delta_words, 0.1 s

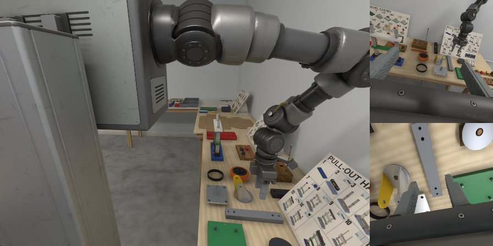R 276 447 502, 0 100 0, -14 0 -99, 48. L -252 171 835, 98 15 -13, -13 0 -99, 110. Base. Camera 1353, -1 33 95, 100 2 0

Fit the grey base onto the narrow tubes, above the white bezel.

R left 2 down 35 away 3 ccw 1 L near 1 tipaway 0 B500500500
